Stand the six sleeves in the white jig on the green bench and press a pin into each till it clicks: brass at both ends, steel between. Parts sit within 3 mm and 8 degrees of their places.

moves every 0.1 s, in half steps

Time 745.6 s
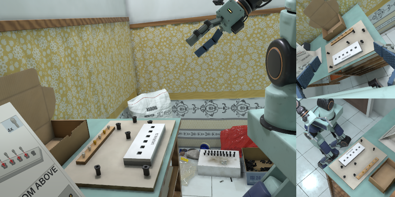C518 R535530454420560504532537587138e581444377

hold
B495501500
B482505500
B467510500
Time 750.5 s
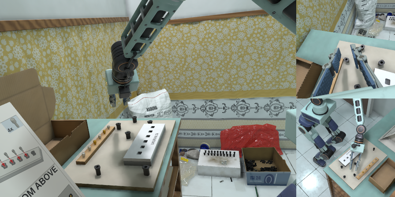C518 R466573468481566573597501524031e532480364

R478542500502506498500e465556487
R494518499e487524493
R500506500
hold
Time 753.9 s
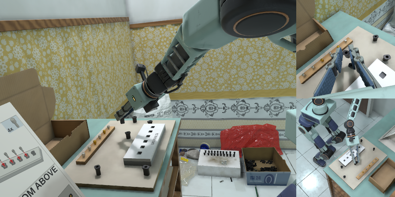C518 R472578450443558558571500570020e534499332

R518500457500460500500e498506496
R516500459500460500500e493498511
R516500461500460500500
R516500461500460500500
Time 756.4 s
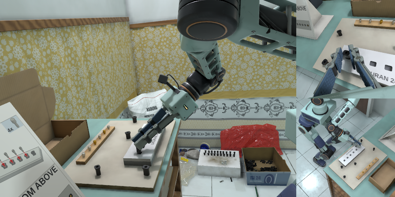C518 R487585411422558477472501596020e523501352

R500510502e501488516
R500510500e499496510
R500510500e499496508
R500512500e499500506
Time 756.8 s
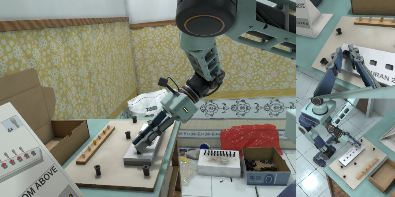C518 R487587411422558476471501596020e523499355

R498494500e502498496
Re503498494
hold
hold
hold
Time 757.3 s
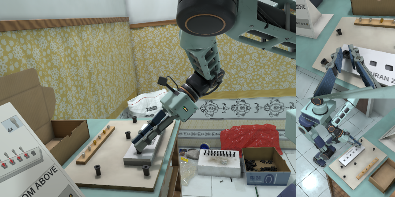C518 R487586411422558476471501596020e524499354

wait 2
R502502500
R502504500
R502508500
R500508500
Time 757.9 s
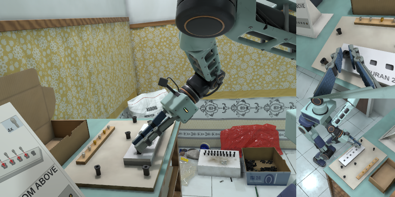C518 R487587411422558476471501596020e523499355

R500506500
hold
R500502500
hold
hold
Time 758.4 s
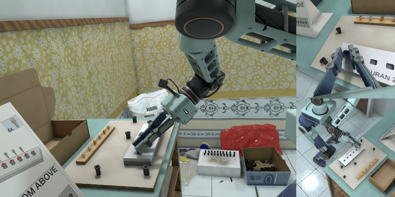C518 R487588411422558476471501596020e523500355

R500500500500500500510
R500500500500500500505
hold
hold
R500498500
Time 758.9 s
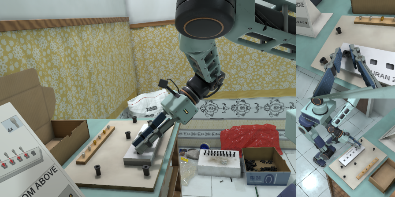C518 R487588411422558476471501596025e523500355

R500486500
R500476496500496500500
R504476482502486496500
R507480469503476492505
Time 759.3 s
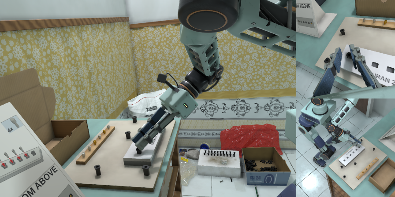C518 R487584409424559473467501594025e525497354

R507486463503468492500e501502488
R507494463505464492500e502494500
R505500462505464492500e507478509
R507500463505464492500e506484503
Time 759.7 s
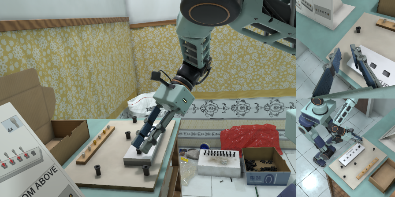C518 R489582400438565456442501581030e526495353

R508506461507464493500
R507512463507470493500
R507518470504480496500
R504518482500490498500
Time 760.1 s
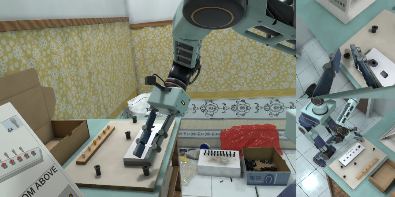C518 R491585393451569448428500569030e526496351

R503512492
hold
hold
hold
R498512500
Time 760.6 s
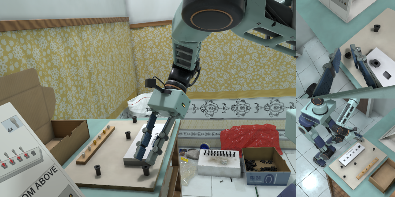C518 R491586393451569447427501568030e526497351

R500522500
R500524502
R500520502502500500500e497500510
R500512500e501492508
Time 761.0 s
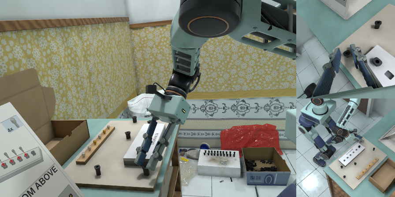C518 R491591393451569447427501568030e524499352

hold
hold
R500500500500500500470
hold
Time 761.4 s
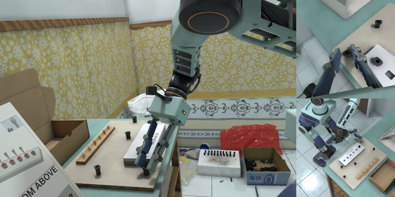C518 R491591393451570447427501568030e524498353

hold
hold
R500498500
R500488500
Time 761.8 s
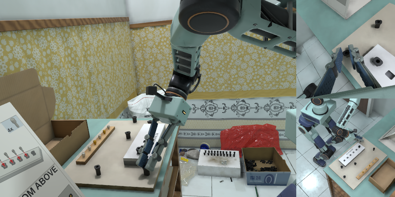C518 R491591393451569447427501568020e524498353

R500476502500502500500
R500468504500512500500
R499466506500524500500
R501468512500532500500
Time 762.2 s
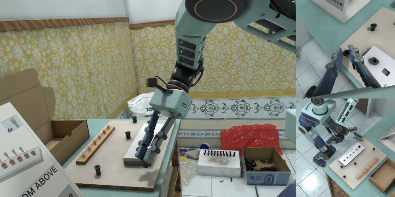C518 R491585393447570452433501575020e528493350

R500474518500534500500
R498480520500536500500e527480468
R498484520500536500500e527486464
R498488522500536500500e527488464
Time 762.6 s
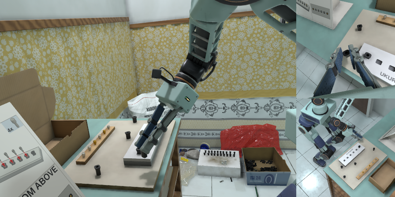C518 R490580398436570468456500590020e534488343

R498492522500536500500e527490464
R498496522500536500500
R500498522500536498500
R498498522500538498500
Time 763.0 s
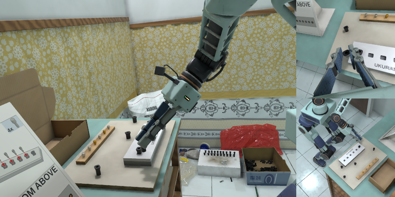C518 R490579402430570484478501598020e540485336

R498498522502536500500
R498500522502536500500e532508453
R498502522500536500500e532510453
R498502524500538500500e534508457
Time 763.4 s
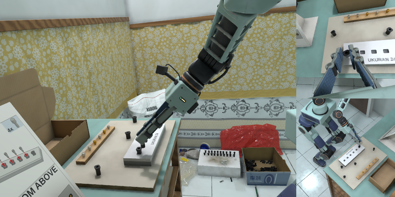C518 R490579407428570503505500600020e547486327

R500502526502538500500e532506461
R497504528502538500500e527508464
R497506528500536498500e523510472
R497508530500534498500e516510479
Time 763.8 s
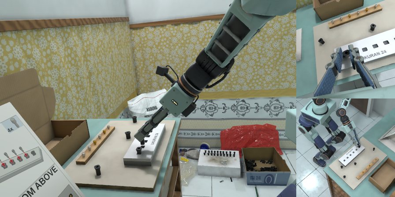C518 R489579413433570525535500594020e553488320

R497510528502530500500e507510487
R498516522502518500500e495516493
R499518514500508500500
R499512508
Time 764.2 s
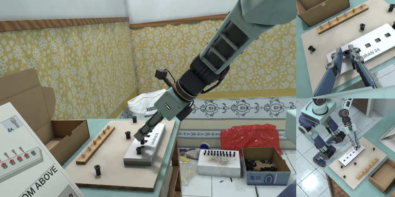C518 R489582418437570535549499587020e552491319

hold
hold
hold
R498502500
hold
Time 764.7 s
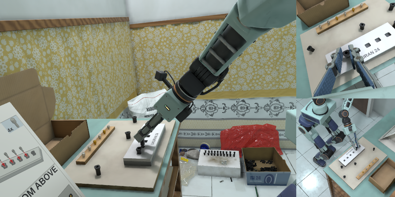C518 R488583419438570535549500587020e551491319

R498504498
R498508498502498502500
R498512500
R500512500
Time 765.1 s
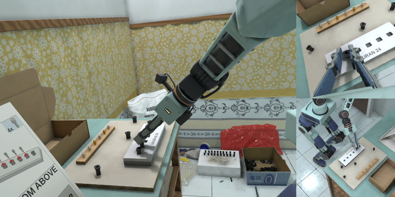C518 R488585419437569535548499588020e550494318

R500512500
R500512500
R500508500
hold
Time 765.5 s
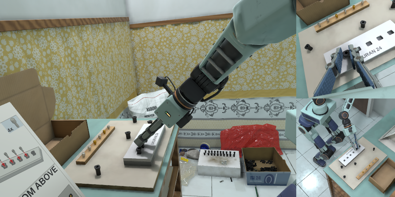C518 R488587418437569535548499588020e549496318

R500502500
R500502500
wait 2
R500500500500500500510
R500500500500500500505
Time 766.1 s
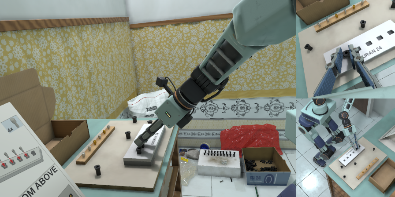C518 R488587418436569535548499588020e549497317

hold
hold
R500496500
R500484500
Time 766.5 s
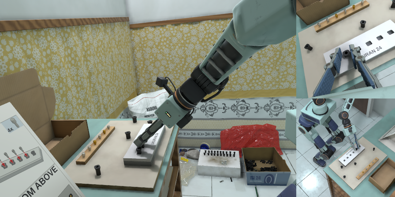C518 R488587419436569535548499588025e549496317

R495476510500504500500
R483474535500516500500
R473480556500526500505
R470488562502532502500
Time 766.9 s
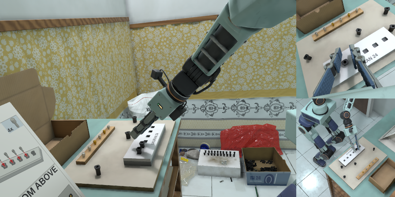C518 R485582425441569542557500582025e549490322

R470496560502536502500
R470500560502538502500
R470504562502536502500
R472510560502534500500
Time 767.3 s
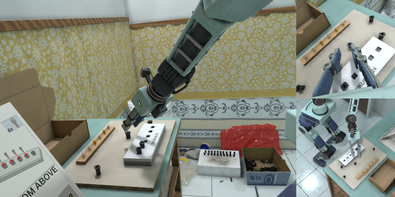C518 R479581437451567555575500567030e543487331

R473514554502528500500
R483516537500516502500
R492516517
R497510506
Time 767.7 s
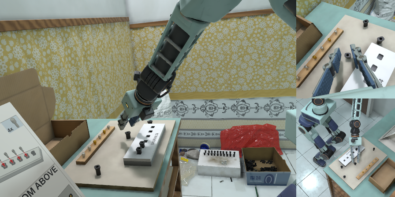C518 R475585447461567563585500553030e537486340

hold
hold
R500512500
R500524500
